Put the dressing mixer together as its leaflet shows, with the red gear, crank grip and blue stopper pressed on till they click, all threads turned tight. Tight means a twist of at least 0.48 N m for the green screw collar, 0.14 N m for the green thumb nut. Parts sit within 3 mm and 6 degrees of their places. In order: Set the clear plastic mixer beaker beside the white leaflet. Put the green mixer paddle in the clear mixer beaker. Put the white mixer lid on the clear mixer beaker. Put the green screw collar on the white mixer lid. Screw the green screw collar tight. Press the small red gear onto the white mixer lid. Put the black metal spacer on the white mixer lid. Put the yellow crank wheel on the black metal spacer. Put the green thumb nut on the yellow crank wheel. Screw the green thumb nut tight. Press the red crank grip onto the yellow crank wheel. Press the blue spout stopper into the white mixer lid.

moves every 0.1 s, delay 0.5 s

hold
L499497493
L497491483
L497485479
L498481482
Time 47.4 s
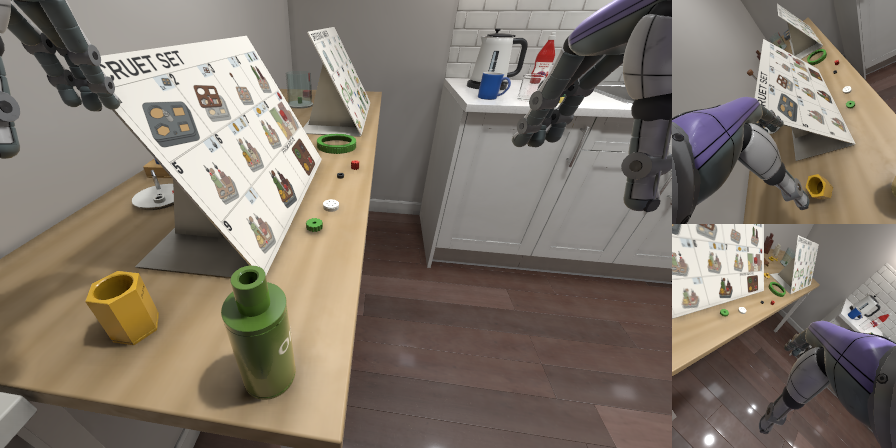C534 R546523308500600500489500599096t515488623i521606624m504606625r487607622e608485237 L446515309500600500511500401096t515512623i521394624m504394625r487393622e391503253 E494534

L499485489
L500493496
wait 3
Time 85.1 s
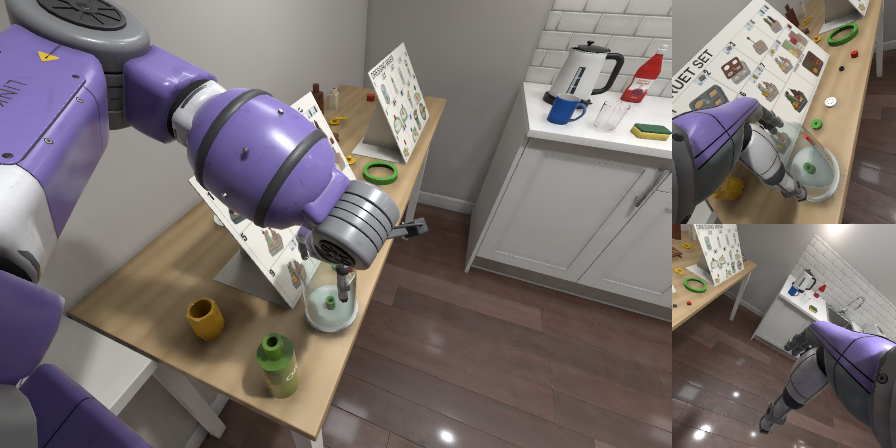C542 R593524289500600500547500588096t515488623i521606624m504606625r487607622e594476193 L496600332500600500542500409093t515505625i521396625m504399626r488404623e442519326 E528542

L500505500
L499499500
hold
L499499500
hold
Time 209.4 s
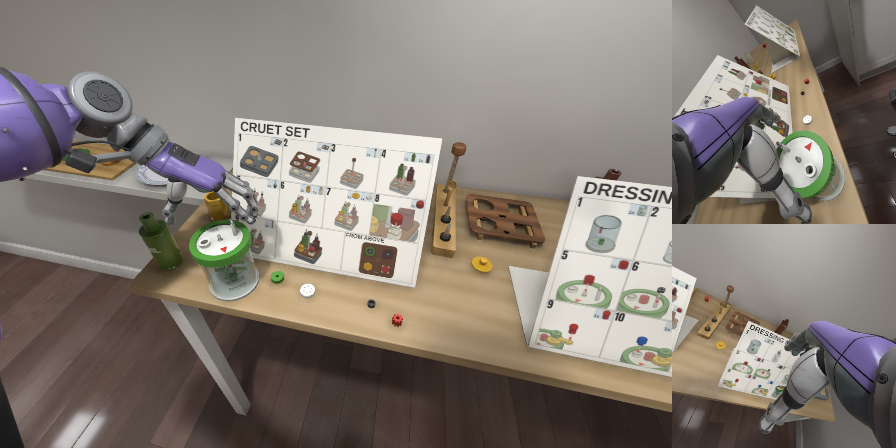C542 R594525290500600500547500588096t515488623i521606624m504606625r487607622e594476193 L443587350499600500400499492096t515524617i521384620m504383619r487382615e387530287 E528542

Li500496497
Li500496497
Li500497498
Lt500498501i501499499m501501500r500505502
Lt500494504i502504502m501504503r500534504
Lt500491505i503507503m502508504r501568484
Lt500490504i502507503m502510505r502568458
Lt500493503m502507504r504542449
Lr502513466
hold
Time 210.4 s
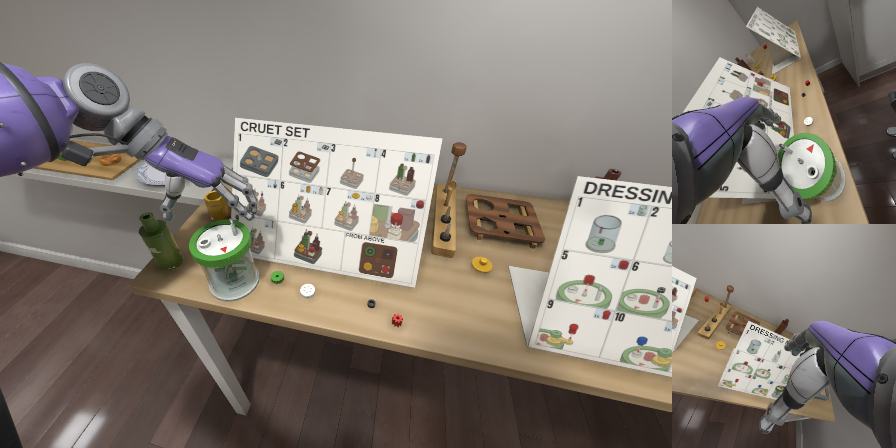C542 R594525290500600500547500588096t515488623i521606624m504606625r487607622e594476193 L444585350499600500400499492096t515523618i521386621m504383619r487385616e387530287 E528542

Lr500500496
hold
L500495500t500491502i500504501m500505500
L500483500t500486502i500510501m500511500
L507473498t500485501i500510500m500511500
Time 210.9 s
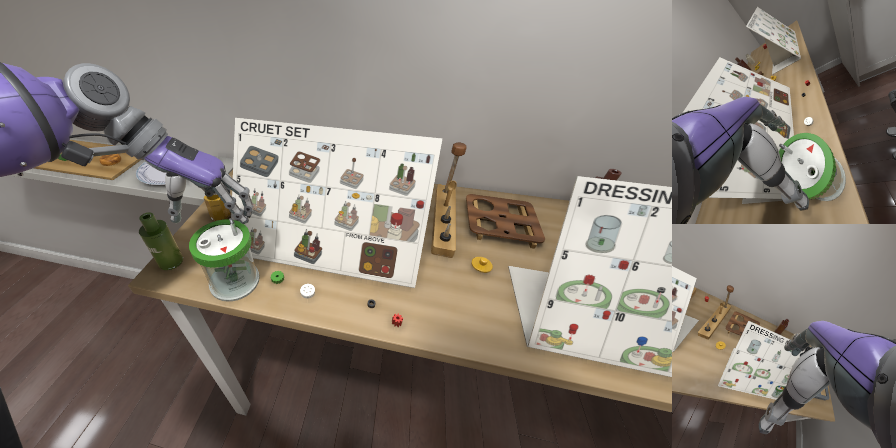C542 R594525290500600500547500588096t515488623i521606624m504606625r487607622e594476193 L444585350499600500400499492096t515512623i523396625m507393625r490460569e387530287 E528542

L523470494500497499500t500489500m500511500
L540476489500494499500t500492500i501507499m500512500
L553487485500492500500t500489500i500511500m500512500
L558499483500492500500t500489500i500512500m500512500
L559507482500493500500t500491500i500511500m500512500
L559510482500493499500t500491500i500512500m500512500
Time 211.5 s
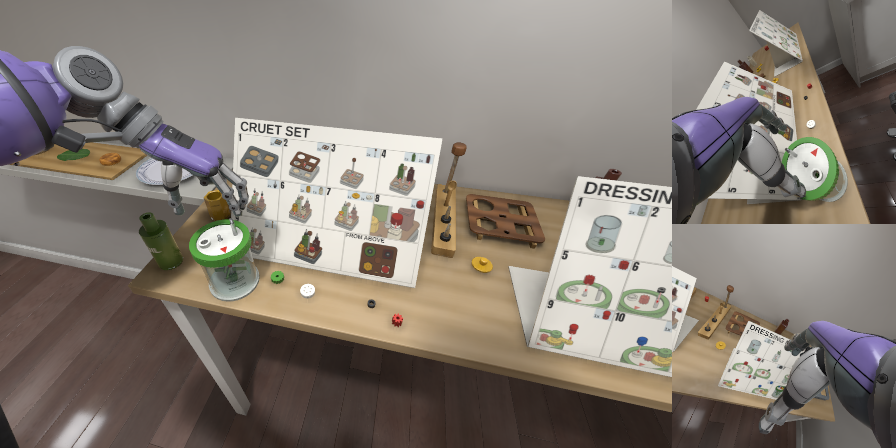C542 R594525290500600500547500588096t515488623i521606624m504606625r487607622e594476193 L445579350499600500400499492080t515500625i523406627m507403625r490460566e387530287 E528542

L558514483500492499500t500491500i500511500m500507500
L557517483500492499500t500498500i500506500m500506500e526512530
L557521483500492499500t500496500i500503500
L556524483500492499500t501495499i500503499m500504499r500500499
L554529484500492499500t500498500i500501500m500501500r500500499
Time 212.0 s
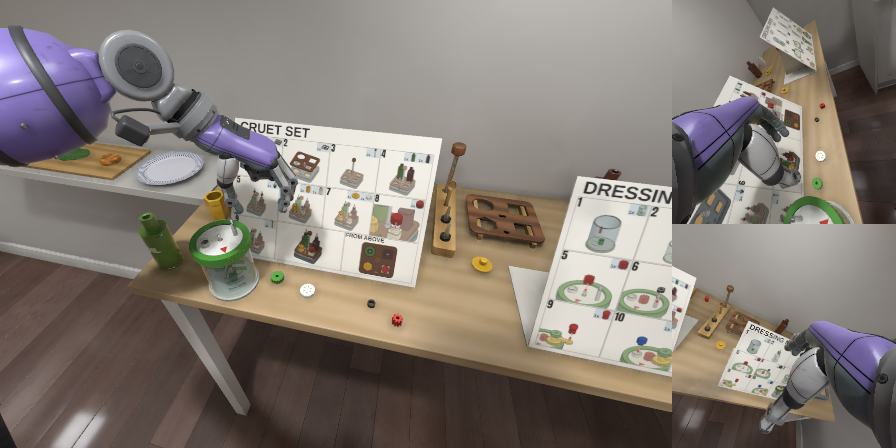C542 R594525290500600500547500588096t515488623i521606624m504606625r487607622e594476193 L472574343499600500402499479049t515485625i523420626m507420626r490460566e391532295 E528542

L551533485501492499500t500499500r501500500
L547538486501492500500t500501500r500500501
L541544488500492500500
L531549491500493500500
L519547494500494500500e521526500
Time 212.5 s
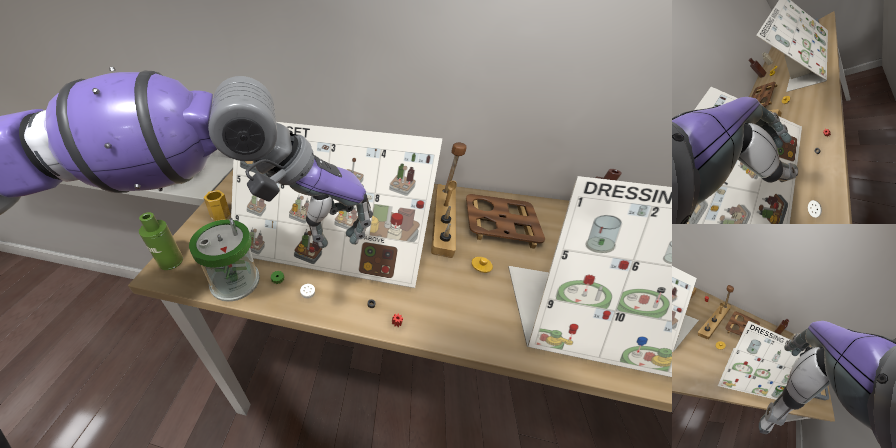C542 R594525290500600500547500588096t515488623i521606624m504606625r487607622e594476193 L502584334500600500406500466031t515477625i524431625m506430625r490460566e407540311 E528542

L508538497501496500500
L502526499501497499500
L499513500
L499505501500500500500
hold
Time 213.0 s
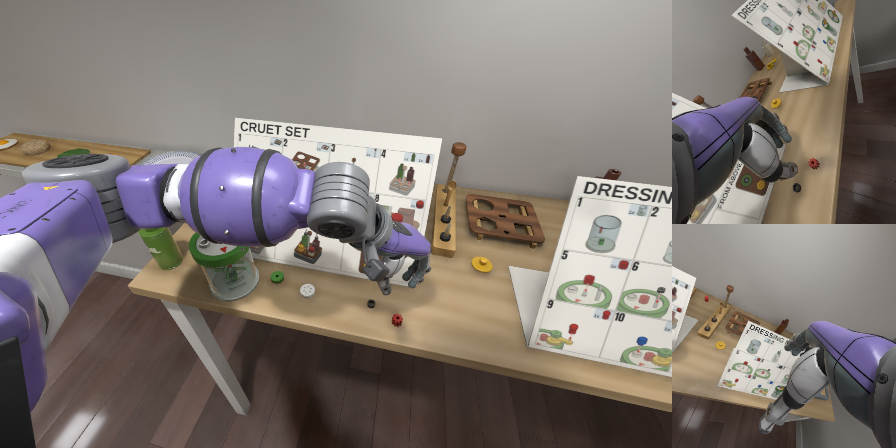C542 R594525290500600500547500588096t515488623i521606624m504606625r487607622e594476193 L525605327500600500412500453030t515476624i524431626m507430626r490460566e428555320 E528542

hold
L499507500500500501500
L498515500
L498518500
L498517500500499500500
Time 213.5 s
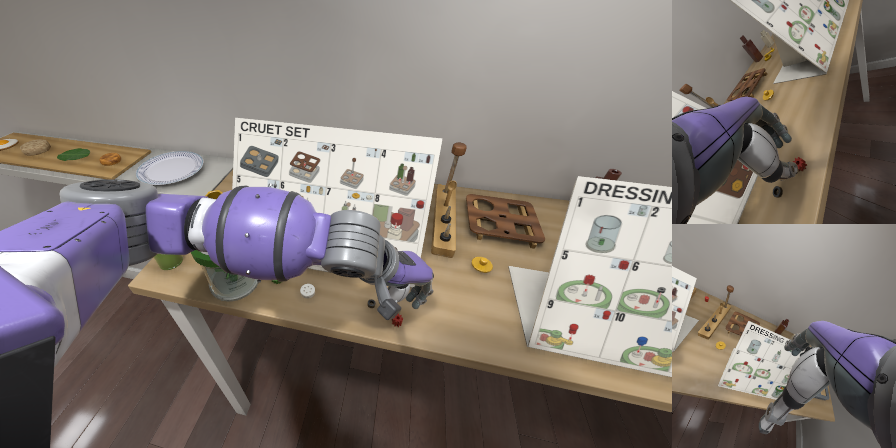C542 R594525290500600500547500588096t515488623i521606624m504606625r487607622e594476193 L528616326501600500414501450030t515476624i524431626m507430626r490460566e431561319 E528542

L499515500
L499513500
L500508500
hold
hold
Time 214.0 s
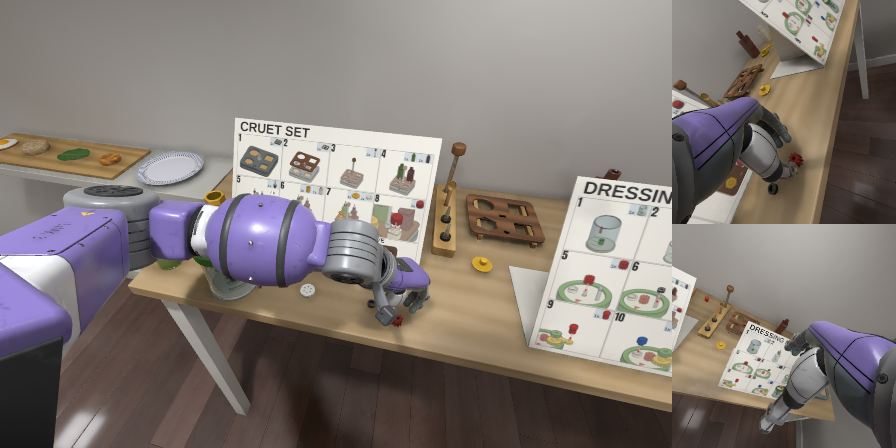C542 R594525290500600500547500588096t515488623i521606624m504606625r487607622e594476193 L527621326500600500414500450030t515476624i524431626m507430626r490460566e431563318 E528542

hold
Lt500495500i500506500m500506500
hold
Lt500495500i500506500m500506500
Lt500495500i500506500m500506500
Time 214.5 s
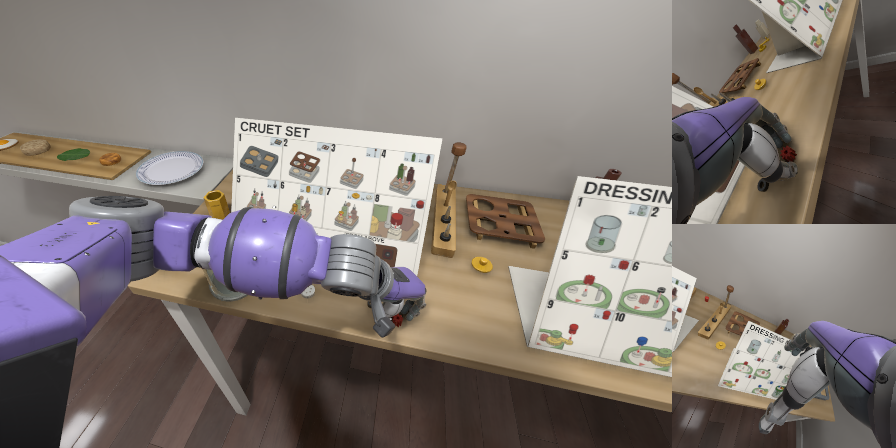C542 R594525290500600500547500588096t515488623i521606624m504606625r487607622e594476193 L527627326500600500414500449030t515476624i524431626m507430626r490460566e432566317 E528542

Lt500496500i500506500m500506500
Lt500496500i500506500m500506500
Lt500495500i500506500m500506500
Lt499500500i500502500m500504500
Lt500491497i499505498m499504497r500500499
Lt502482493i498508496m499507495r500500497
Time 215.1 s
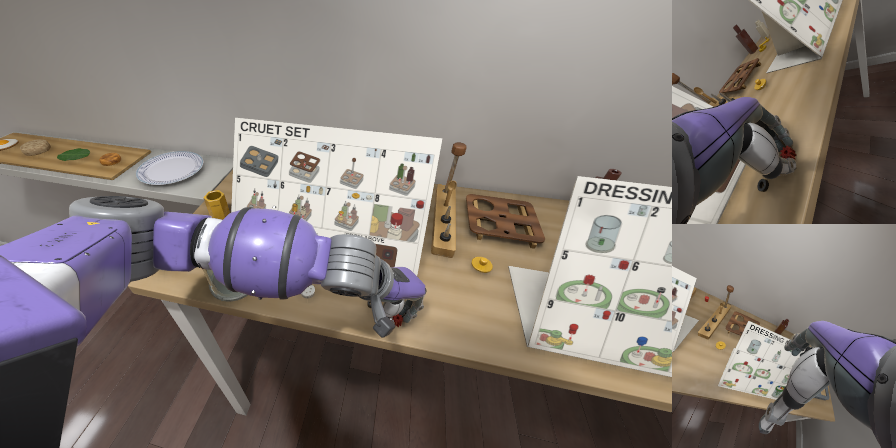C542 R594525290500600500547500588096t515488623i521606624m504606625r487607622e594476193 L527627326500600500414500449016t515469624i524439626m507439626r490460566e432566317 E528542

Lt503475490i498511495m499510494
Lt503477491r500500497
Lt502479492i497512495r500500497
Lm500511495
Lr500500497
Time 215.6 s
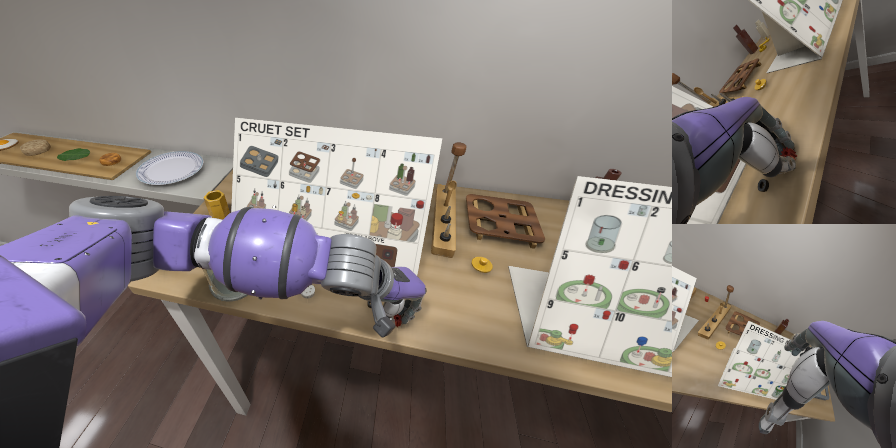C542 R594525290500600500547500588096t515488623i521606624m504606625r487607622e594476193 L527626326500600500414500449010t515468625i524444626m506443626r490460566e432566317 E528542

hold
Lr500499497
L499493500500498500500
L499479501500495500500
L494464503500489500500r500499498e496486505
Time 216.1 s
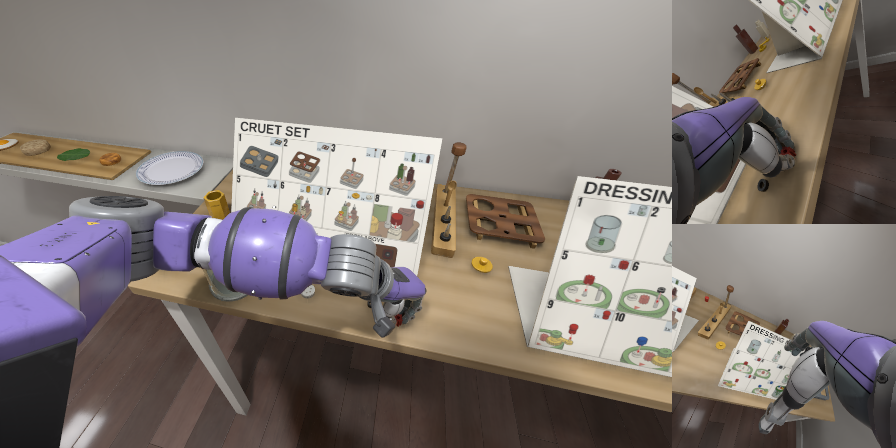C542 R594525290500600500547500588096t515488623i521606624m504606625r487607622e594476193 L527627326500600500414500449007t515466624i524443625m506443625r490460561e432566317 E528542

L485452505500481500500e493481506
L474447507500476500500e487479504
L464450510499474501500e481478501
L457455513499473501500e476476497
L451459515500473501500e472475493
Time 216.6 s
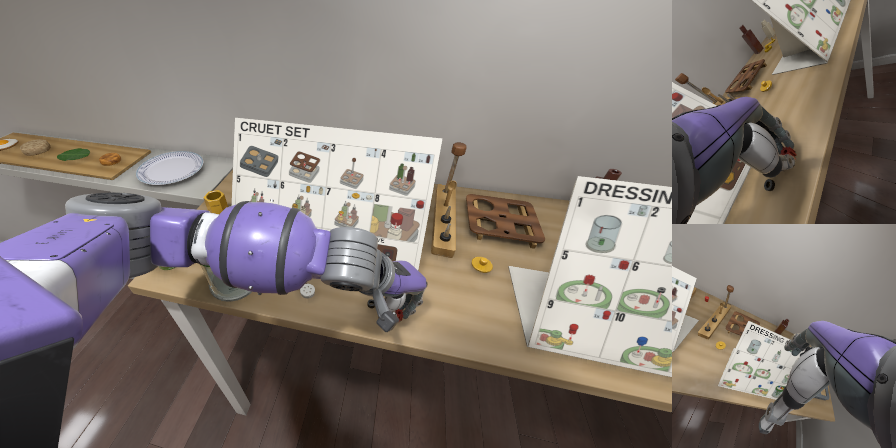C542 R594525290500600500547500588096t515488623i521606624m504606625r487607622e594476193 L527621326500600500417500445008t515466624i524443625m507443625r490459558e431565317 E528542

L446464516500473501500r500499499e468476489
L445471516499473501500e467478486
L443474517499473500500e466478481
L441476519500472501500e467477479
L440481518500473501500
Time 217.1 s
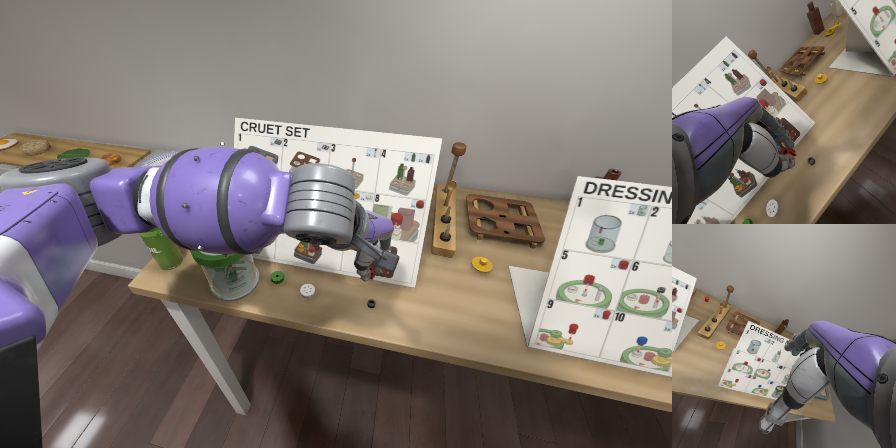C542 R594525290500600500547500588096t515488623i521606624m504606625r487607622e594476193 L509595332500600500450500414008t515466624i524443625m507443625r490458556e423554318 E528542

L439484519500473501500
L437489519500472501500
L437494519500472500500
L446507516500476500500
L459523512500480501500
